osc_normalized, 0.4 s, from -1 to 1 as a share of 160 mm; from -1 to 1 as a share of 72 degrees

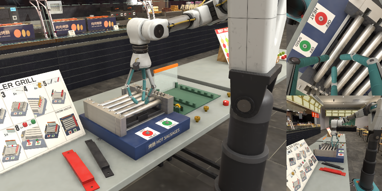R 453 -117 921, 0 -2 -100, 100 -8 0, 30, tips 0 -21 199, 20 12 199, -18 10 199. Base. Camera -140 641 1326, 57 -73 -37, -79 -61 -2

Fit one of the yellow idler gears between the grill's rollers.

[-0.090, -0.657, 0.114, 0.009, 0.001, 0.441, 0.76, 0.000, 0.021, -0.007, -0.029, -0.020, -0.015, 0.036, -0.020, -0.014, 0.000, 0.000, 0.000]
